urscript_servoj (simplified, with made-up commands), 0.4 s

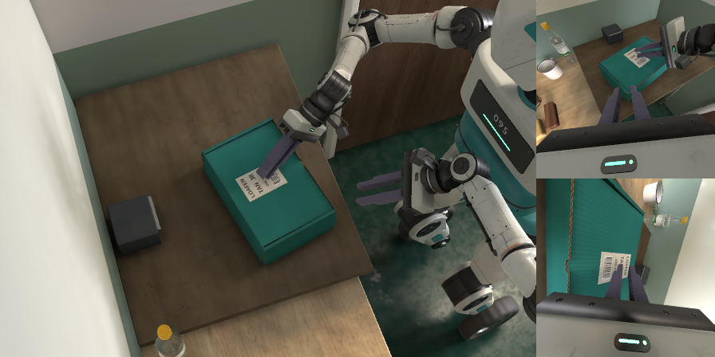R joints 32 46 -29 119 -145 68 -56, 589 -219 137, 78 21 -59, 59 7 80, 14. L joints 111 29 -98 131 -121 64 86, 438 -35 227, 60 -43 -68, -51 -85 9, 24. Torso joints 341. Base. Camera 940 517 1722, -20 -40 -89, -90 44 0
right: servoj([0.5628, 0.8080, -0.5136, 2.0735, -2.5221, 1.1849, -0.9687])
right: rq_move(227)
left: servoj([1.9405, 0.4981, -1.7053, 2.2793, -2.1127, 1.1171, 1.5059])
left: rq_move(207)
set_torso([0.341])
set_base([0.000, 0.000, 0.0000])

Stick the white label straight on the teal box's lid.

right: servoj([0.5401, 0.7925, -0.5314, 2.0351, -2.5547, 1.1351, -0.9778])
left: servoj([1.9390, 0.4981, -1.7063, 2.2767, -2.1126, 1.1146, 1.5033])
set_base([0.000, 0.000, 0.0002])
